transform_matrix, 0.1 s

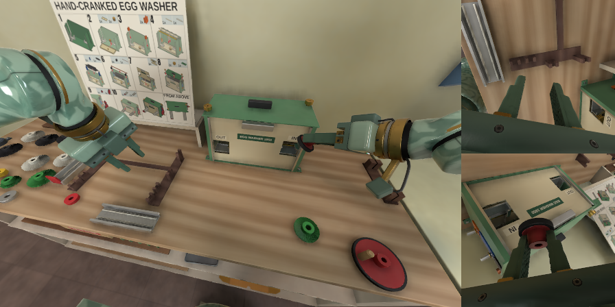R 516 -124 219, 55 64 -53, -47 76 44, 24. L 408 305 174, 25 0 -97, 91 -33 24, 37. Base. Head 11 45. Camera 200 15 454, 69 13 -71, 19 -98 0
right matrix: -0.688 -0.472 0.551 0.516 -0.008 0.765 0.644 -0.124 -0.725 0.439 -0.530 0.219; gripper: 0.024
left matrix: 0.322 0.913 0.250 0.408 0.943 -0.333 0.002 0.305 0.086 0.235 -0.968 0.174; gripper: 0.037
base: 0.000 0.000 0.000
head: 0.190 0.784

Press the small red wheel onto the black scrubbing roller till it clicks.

right matrix: -0.690 -0.441 0.574 0.533 0.138 0.699 0.702 -0.154 -0.711 0.563 -0.421 0.234; gripper: 0.000
left matrix: 0.322 0.913 0.250 0.408 0.943 -0.333 0.004 0.305 0.087 0.235 -0.968 0.174
